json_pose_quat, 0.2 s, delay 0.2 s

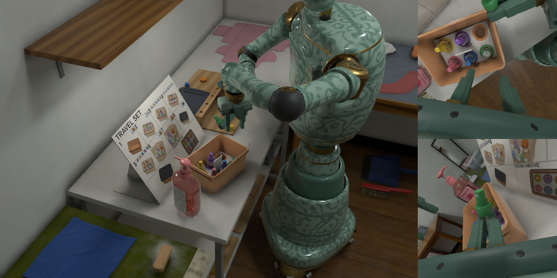R 432 51 922, 69 66 -29, 43 -70 -57, 6. L 405 149 990, -1 1 -100, -99 -16 1, 42. Base. Camera 646 1317 1898, -10 -77 -63, -99 14 -2
{"right": {"position": [0.432, 0.051, 0.922], "rotation": [0.383, -0.802, -0.054, -0.454], "gripper": 0.006}, "left": {"position": [0.405, 0.149, 0.990], "rotation": [0.002, 0.762, -0.647, -0.008], "gripper": 0.042}, "base": [0.000, 0.000, 0.000]}

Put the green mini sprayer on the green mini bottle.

{"right": {"position": [0.407, 0.134, 0.926], "rotation": [0.304, -0.692, -0.226, -0.614], "gripper": 0.000}, "left": {"position": [0.406, 0.150, 0.990], "rotation": [0.001, 0.762, -0.647, -0.008]}}
